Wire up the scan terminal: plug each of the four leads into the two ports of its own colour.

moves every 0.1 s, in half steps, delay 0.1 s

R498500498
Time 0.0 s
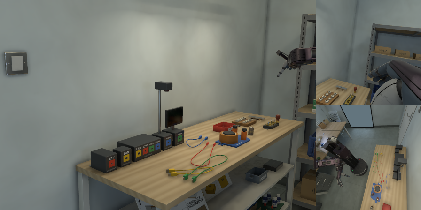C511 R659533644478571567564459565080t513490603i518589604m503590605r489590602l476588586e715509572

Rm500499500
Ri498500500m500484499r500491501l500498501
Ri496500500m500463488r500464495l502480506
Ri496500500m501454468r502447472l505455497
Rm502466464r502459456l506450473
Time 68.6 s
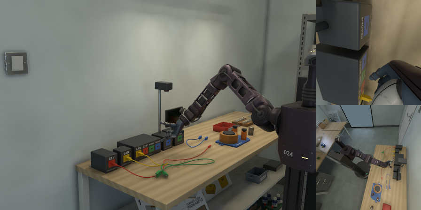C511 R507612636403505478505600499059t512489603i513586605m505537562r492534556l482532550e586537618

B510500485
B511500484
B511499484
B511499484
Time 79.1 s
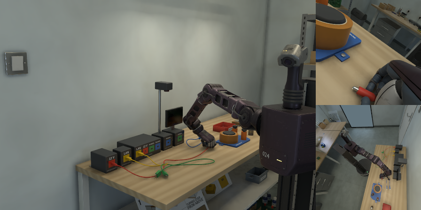C511 R574645667512597521587500451003t515527590i515549592m505536563r492534555l482532550e568559622

R500496498t501510495i502491495
R500472498t500507497i501494497m500500497r500500497
R501442496499498504500t500505499i500496499m500500497l500500498
R499406494494488515500t500503499r500500498
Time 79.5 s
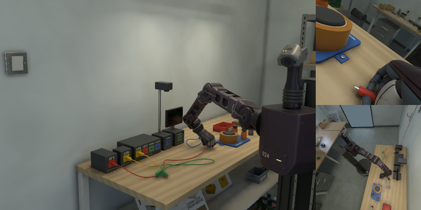C511 R574640667511597521588500452001t515528589i515548591m505537558r492534552l482533547e569555621

R492386487488476527500t501504499m500500497r500500498l500500498
R471392464485466534500t501506498i501494497r500500498
R446416440484462540500t501507497i501493496m500500497r500500498l500501498
R424452421486462542500t501508497i502492496r500500498
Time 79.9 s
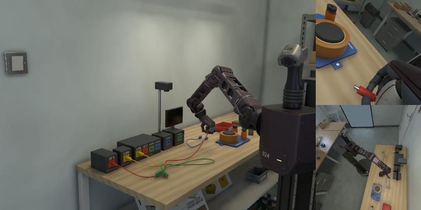C511 R567620660486598512594517470001t515528590i515548591m505537555r492534550l482534545e579533615

R413480413486462542500t501509496i502491495m500501498r500501498l500501498
R410496411488462543500t501510496
R406502410490462545500m500501499l500501499
R403502412491462547500t502510495i501489494r499501499
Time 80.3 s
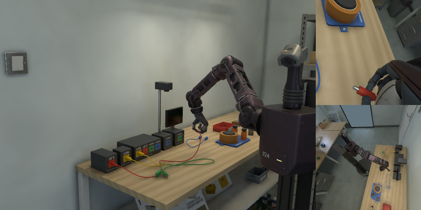C511 R549617642457590497590543492001t515529590i516548591m505538553r492534548l482535543e587526612

R398504417491460547500
R396504421493460550500
R394506423495462550500
R393510425497464552500
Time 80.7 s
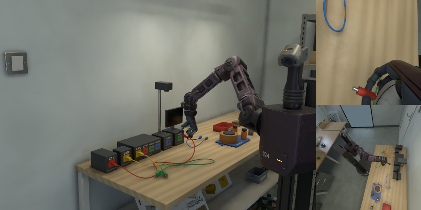C511 R528617626434572478571570512001t515529590i518547592m505538553r491535547l482535543e591528614

R391518424499462552500
R395534429500464555500
R404552434501466553500
R427560445500474540500
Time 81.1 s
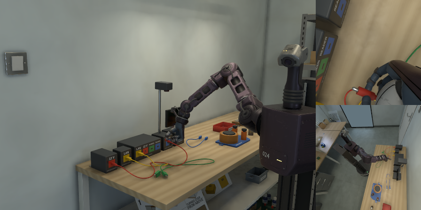C511 R508622612420545459537589526001t515529590i518547592m505538553r491535547l482535543e586539620

R453554461500484526500
R479534479
R493514491
R498502498t502507498i499492496r500501499
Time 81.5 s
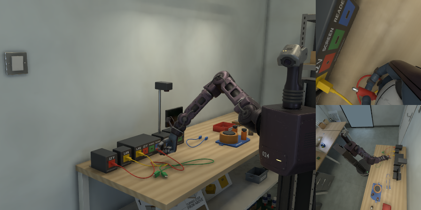C511 R502629606419535454525593528001t515529590i518547592m505538553r491535547l482535543e580546622

Rt503504499i499495497
Rt502504499r500501500
hold
hold
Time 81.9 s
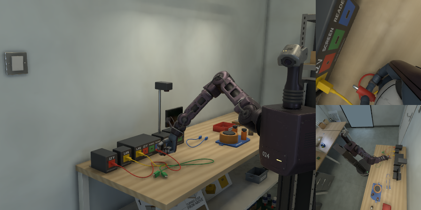C511 R502629607419536454525593528002t516528591i516548592m505538553r491536547l482535543e580546622

hold
hold
hold
R479506517502494500500
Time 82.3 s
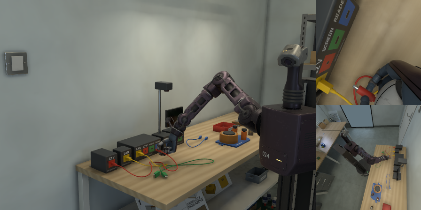C511 R502629607419536454525593528002t516528591i516548592m505538553r491536547l482535543e580546622

R459512537502490500500
R449518543500490500500
R457520536500492500500t500506497
R468520524t501507497i501493497
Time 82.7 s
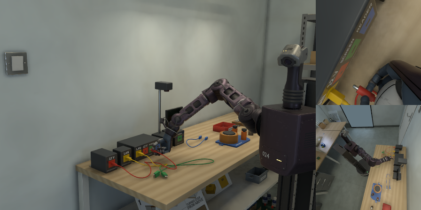C511 R493633614422536449523593529002t516528591i516548592m505538553r491536547l482535543e578557625

R480518513t501506497i501494497
R491512505t501505498i500495497
R496506501500500500500
hold
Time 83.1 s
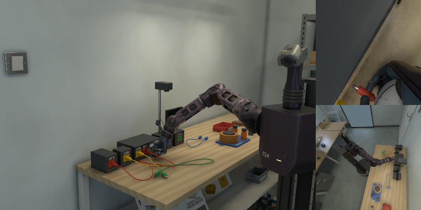C511 R490635616422536448523593530002t516528590i515548592m505538553r491536547l482535543e576561625

R500498498i501495498
hold
hold
hold
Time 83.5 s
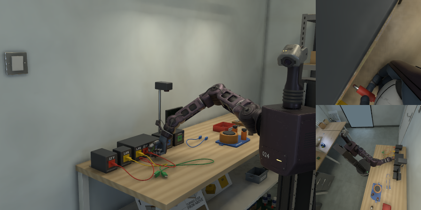C511 R490635616422536448523593530002t516528590i515548592m505538553r491536547l482535543e576561625

hold
R500500500
R495498503
R493498505
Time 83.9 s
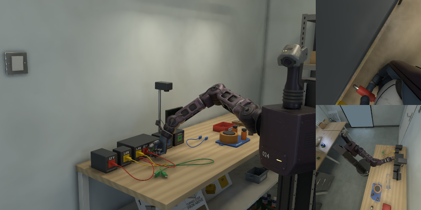C511 R490635617422536448523593530002t516528590i515548592m505538553r491536547l482535543e576561625

R491498505
R492500503
R494498501
Rt500506498i501493496
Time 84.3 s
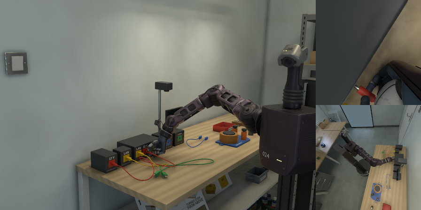C511 R489635617423536448523593530002t516528590i515548592m505538553r491536547l482535543e575562625

R498498502t501507497i502492495
Rt501508497i502491495
Rt502509496i502490495
Rt502510496i501489494
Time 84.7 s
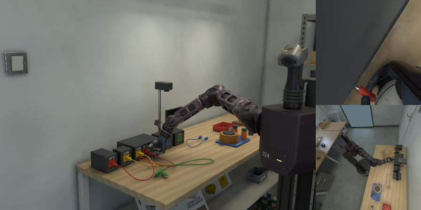C511 R489635618423536448523593530001t515529590i517548592m505538553r491536547l482535543e575562625

Rt503515492i502485490
R494496501t502516492i500484489
R492494503t503516491
R491496505i503484489
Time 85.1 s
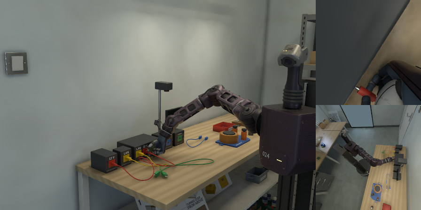C511 R489635618423536448523593530001t515529590i516547592m505538553r491536547l482535543e574563625

R491496505
hold
hold
hold
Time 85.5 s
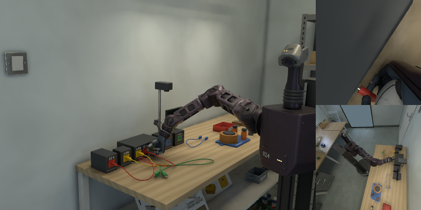C511 R488635618423536448523593530001t515529590i515547592m505538553r491536547l482535543e574563625

R492494503t504519489i505481486
R491494505t504520489
R489494507i505480485
R487496508
